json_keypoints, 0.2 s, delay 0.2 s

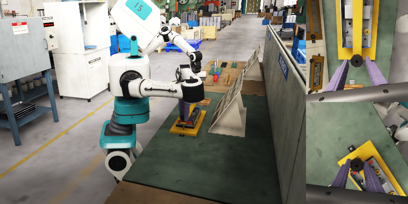R 318 -130 94, 0 0 -100, -38 93 0, 36. L 434 125 111, 0 0 -100, -96 26 0, 48. Base. Camera 82 -1355 668, 5 93 -36, 100 -7 -3
{"right": {"points": [318.2, -130.5, 214.1, 328.9, -156.4, 94.0, 307.6, -104.2, 94.1]}, "left": {"points": [434.8, 125.2, 230.7, 401.5, 134.0, 110.8, 467.1, 115.9, 110.5]}, "base": [0.0, 0.0, 0.000]}

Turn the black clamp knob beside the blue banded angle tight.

{"right": {"points": [318.2, -130.6, 213.2, 322.1, -139.6, 93.2, 314.4, -121.1, 93.2]}, "left": {"points": [434.8, 125.5, 212.8, 421.0, 128.9, 92.8, 447.9, 121.3, 92.8]}, "base": [0.1, -0.1, 0.000]}
